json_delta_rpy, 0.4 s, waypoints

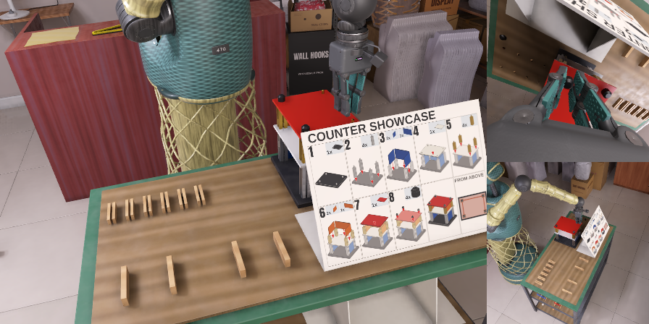R 762 106 1051, 1 0 -100, -2 -100 0, 15. Camera 1474 -425 1491, -78 29 -56, 39 92 -8

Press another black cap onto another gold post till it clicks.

{"arm": {"position": {"x": 1.5, "y": 19.0, "z": -12.0}, "rotation": {"roll": 0.2, "pitch": -0.1, "yaw": 0.1}, "grip": 0.07}}
